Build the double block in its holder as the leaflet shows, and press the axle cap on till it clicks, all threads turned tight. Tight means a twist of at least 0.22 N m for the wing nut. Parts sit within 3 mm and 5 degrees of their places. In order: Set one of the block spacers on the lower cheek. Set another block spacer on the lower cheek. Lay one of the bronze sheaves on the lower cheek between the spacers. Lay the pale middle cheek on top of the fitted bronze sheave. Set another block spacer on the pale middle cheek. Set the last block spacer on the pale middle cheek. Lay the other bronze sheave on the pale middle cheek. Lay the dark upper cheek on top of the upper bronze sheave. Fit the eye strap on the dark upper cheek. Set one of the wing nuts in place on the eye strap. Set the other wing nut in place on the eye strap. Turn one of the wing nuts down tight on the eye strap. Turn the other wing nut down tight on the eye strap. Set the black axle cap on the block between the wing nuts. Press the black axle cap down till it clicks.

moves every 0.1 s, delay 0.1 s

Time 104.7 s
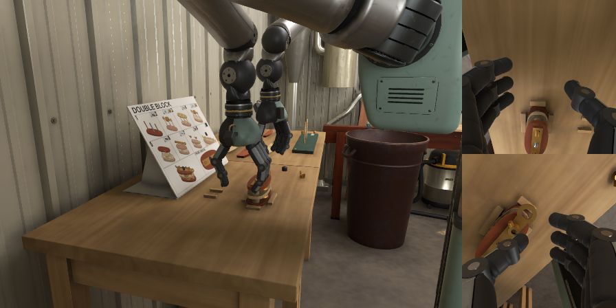C514 R537558498506600505589492544027t500478645i523521647m500522647r477520647e572449545 L507559427504600499405504532059t500539645i523462646m500462646r477463646e481459365

R543515542498511501500e546512539
R542514541499511501500r500501500e549513535
R542516540499511501500e553514532
R536522534500509501500e546526528
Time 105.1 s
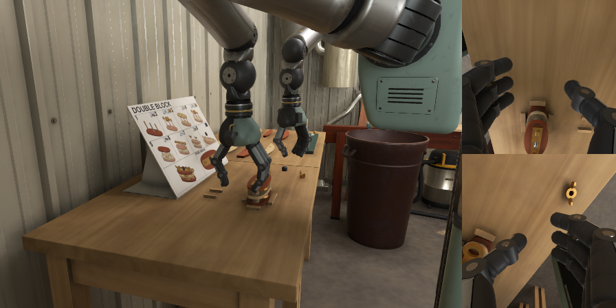C514 R555565516505600501596495528028t500476645i523522647m500522647r477521646e595454561 L507559427503600499405504532059t500539645i523462646m500462646r477463646e481459365

R529528527500508501500e537535522
R518528517500505500500e521529513
R507522507e506522506
R501512501
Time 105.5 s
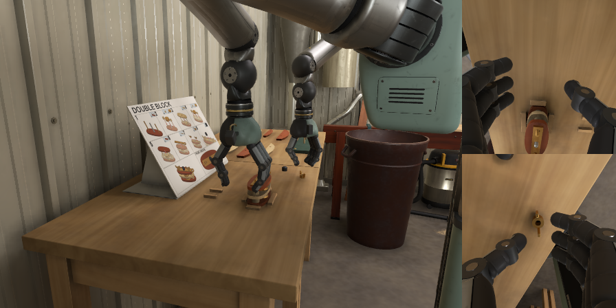C514 R563576524504600500598496521028t500476645i523522647m500522647r477522646e606467568 L508559427503600498405504532059t500539645i523462646m500462646r477463646e481459365

hold
hold
hold
hold
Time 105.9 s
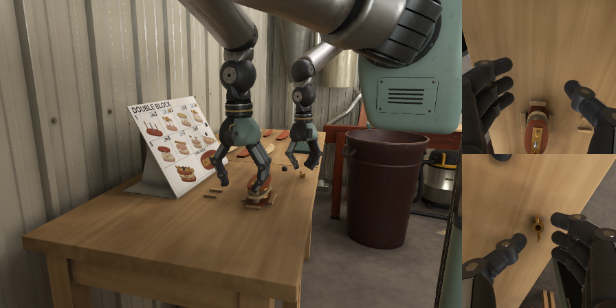C514 R563577524504600501598496521028t500476645i523522647m500522647r477522646e606468568 L507559427503600499405504532059t500539645i523462646m500462646r477463646e481459365

hold
hold
R500500499
hold
hold
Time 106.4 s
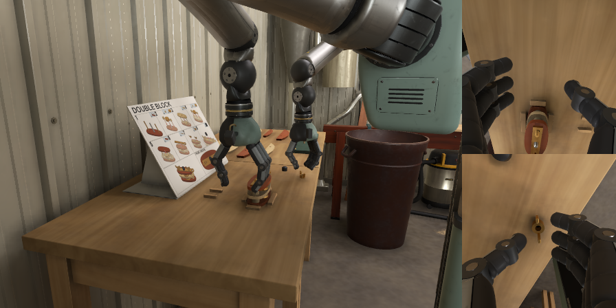C514 R563577524504600501598496521028t500476645i523522647m500522647r477522646e605468568 L507559427503600499405504532059t500539645i523462646m500462646r477463646e481459365

R501499499
hold
R501503499
R501511499
R501516499
R500516499e498518502
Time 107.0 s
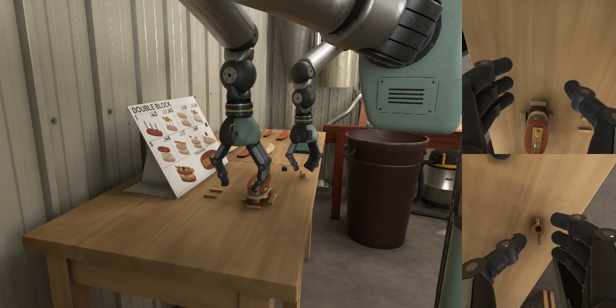C514 R563580524504600501598496521028t500476645i523522647m500522647r477522646e604471568 L507559427503600499405504532059t500539645i523462646m500462646r477463646e481459365

R500512499e500518502
Re501511501
R501500500
hold
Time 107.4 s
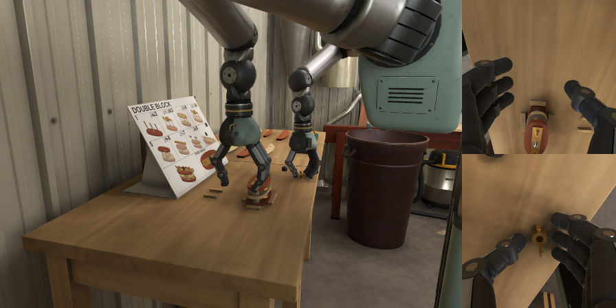C514 R563585524504600501598496521028t500476645i523522647m500522647r477522646e604476569 L507559427503600498405504532059t500539645i523462646m500462646r477463646e481459365

hold
Rt500503500i500496500m500495499r500497500
R500501500t500507500i500493500m500492499r500493500
Rt500510500i500490500m500494500r500490500
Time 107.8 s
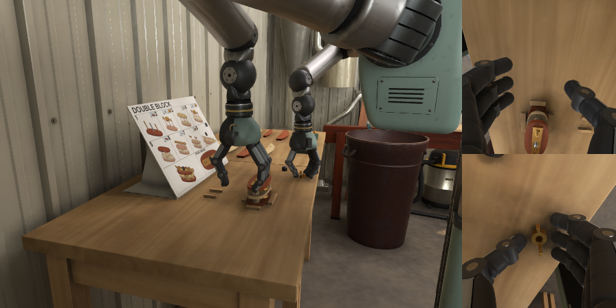C514 R563585524504600501598496521022t500479645i523519647m500519646r477519647e604476568 L507559427503600499405504532059t500539645i523462646m500462646r477463646e481459365

Rt500504500i500495500m500495500r500495500
R502500499t500505500i500495500m500495500r500495500
Rt500502499i500499499m500498499r500500499
Rt500505498i500498499m500498499r500499499
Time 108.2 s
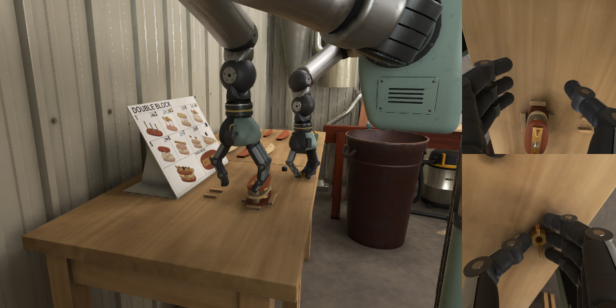C514 R563585523504600501598496521015t500483645i523512647m500516647r477512646e604476569 L507559427503600499405504532059t500539645i523462646m500462646r477463646e481459365

Rr500499499
Ri500498500m500496499r500498500
Rt500504499
Ri500499500
hold
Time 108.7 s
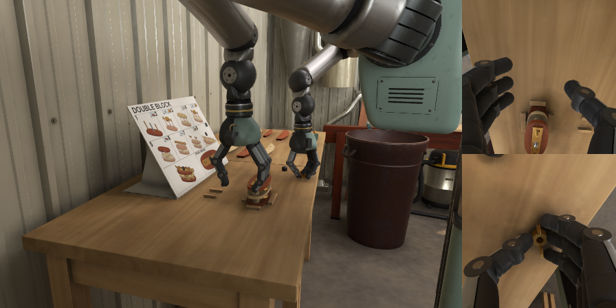C514 R563585523504600501598496521015t500484644i523510646m500516647r477511646e604476568 L507559427503600499405504532059t500539645i523462646m500462646r477463646e481459365

R501498499m500495498
R500491497
R498483492500499500500m500494498
R493479478
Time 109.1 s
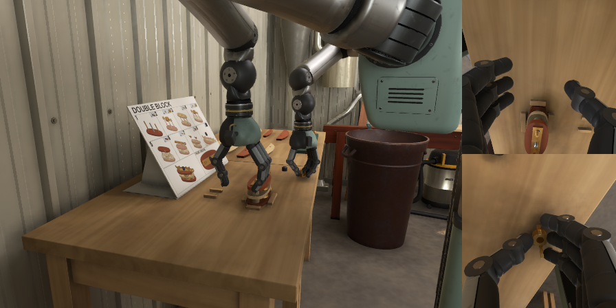C514 R562581522504600501598496522014t500484644i523510646m500516647r477511646e604474568 L507559427503600498405504532059t500539645i523462646m500462646r477463646e481459365

R488477464500499500500
R484480454500499500500e453487480
R482484449500498500500e447488474
R480485448500498500500e447490469
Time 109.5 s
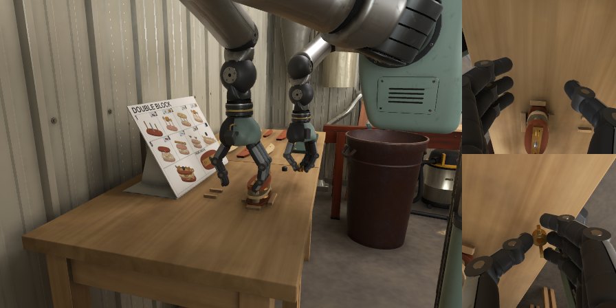C514 R556573504504600501597496524014t500484644i523510646m500516647r477511646e585469560 L507559427503600498405504532059t500539645i523462646m500462646r477463646e481459365

R478485450e451492466
R473484454500499500500e456483462
R468482458500498500500e462476459
R464481463499498500500e471481463
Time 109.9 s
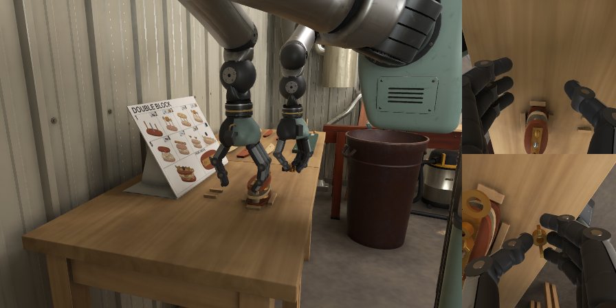C514 R543566483504600502596495526014t500484644i523510646m500516647r477511646e565461543 L507559427503600498405504532059t500539645i523462646m500462646r477463646e481459365

R461481465499498500500e475488466
R463483469e478492467
R467486473
R476493480500499501500
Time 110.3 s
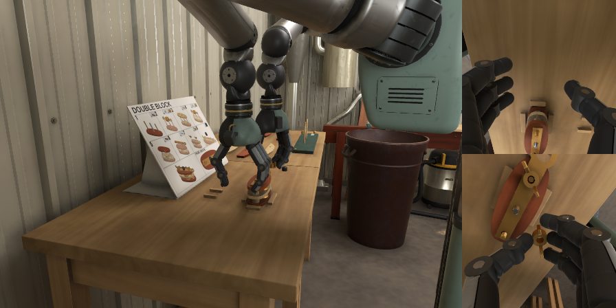C514 R527559469505600501596495528014t500484644i523510646m500516647r477511646e554457528 L507559427503600499405504532059t500539645i523462646m500462646r477463646e481459365

R485499487
R493501494
L502499501
hold
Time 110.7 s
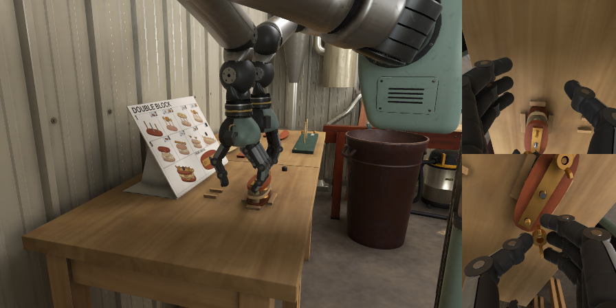C514 R522559465504600502596496528014t500484644i523510646m500516647r477511646e552457524 L507559427503600499405504532059t500539645i523462646m500462646r477463646e481459365

hold
hold
hold
R502499501
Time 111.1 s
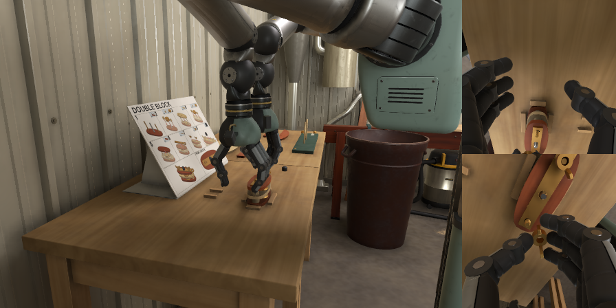C514 R522559465504600501596496528014t500484644i523510646m500516647r477511646e552457524 L507559427503600499405504532059t500539645i523462646m500462646r477463646e481459365

hold
hold
hold
R497504499501500499500
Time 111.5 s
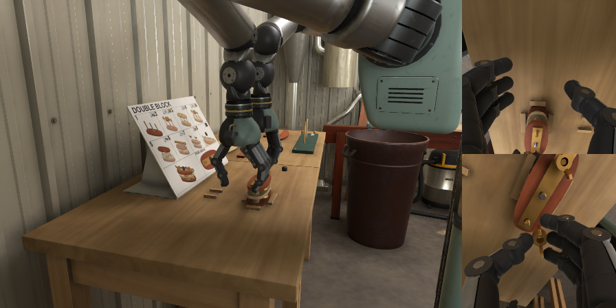C514 R522559466504600501596496528014t500484644i523510646m500516647r477511646e552457524 L507559427503600499405504532059t500539645i523462646m500462646r477463646e481459365

R492509498
R491511497501500499500
R493512498501500499500
R498511500
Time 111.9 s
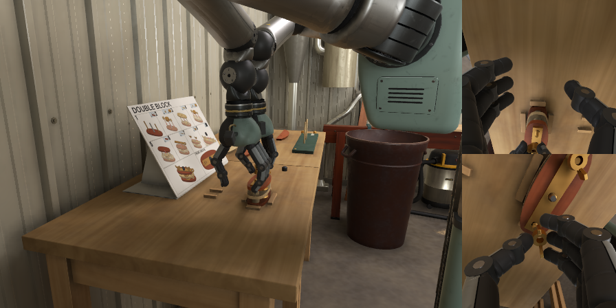C514 R518564465506600503596493528014t500484644i523510646m500516647r477511646e549460520 L507559427503600499405504532059t500539645i523462646m500462646r477463646e481459365

R501509500
R502507501
R502506500
R501504500
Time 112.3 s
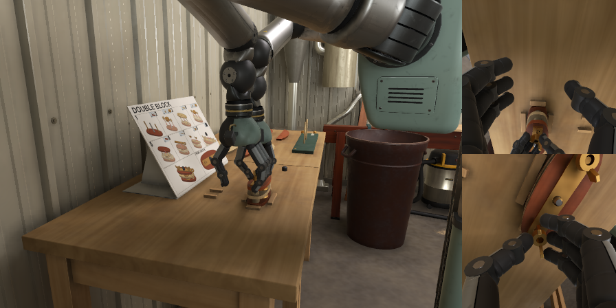C514 R518568465506600503596493528014t500484644i523510646m500516647r477511646e548463519 L507559427503600499405504532059t500539645i523462646m500462646r477463646e481459365

hold
hold
hold
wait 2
Rt500502500m500497499
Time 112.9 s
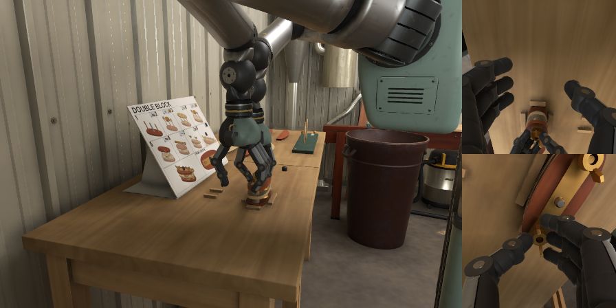C514 R518568465506600503596493528015t500484645i523510646m500516647r477511646e548463519 L507559427503600499405504532059t500539645i523462646m500462646r477463646e481459365

R501500500t500501500m500500501 L502498500
R501499500t500499500i500501500m500501500r500501500
R502497500 L502498502
R502489501t500498499i500502500m500501499r500502500 L504499508500501500500
R502479502500499500500t500498500i500502500r500502500 L508499516500503500500
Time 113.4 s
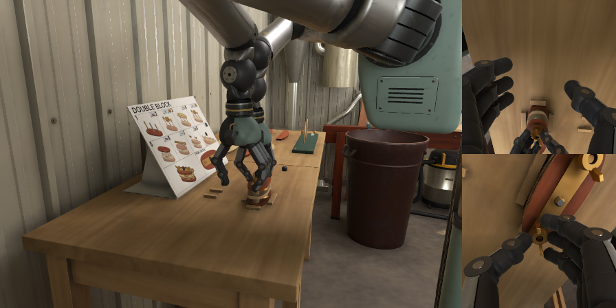C514 R518566464506600503596493528017t500483645i523511646m500517647r477512646e548462519 L508559428504600499406504533059t500539645i523462646m500462646r477463646e481459367

R503469505500496501500t500495500i500507500m500505500r500507500 L513498527500504501500
R506464511499491503500t500492500i500512500m500508500r500511500 L517497535500505501500
R510474524496480507500t500489500i500514501m500510500r500513501 L520496542501507501500e500492551
R514490536493469511500t500488500i500514501m500511500r500513501 L522497546501507501500e503493554
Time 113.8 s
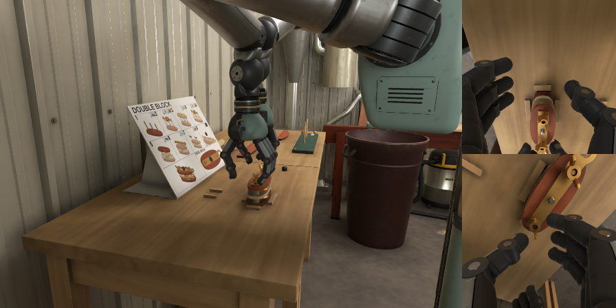C514 R520554470500600501590499544031t500476645i523522646m500524647r477522646e556453528 L514558442502600499409503541059t500539645i523462646m500462646r477463646e480456386

R516504543491463512500t500487500i500513500m500512500r500513500e547501560 L520498544500506500500e505497550
R516512545489462511500t500487500i500512500m500512500r500513500e554511560 L517501537500506500500e506501541
R514517542489464509500t500492500m500507500r500509500 L512505525e505504529
R513518536489467507500 L507508513501502500500
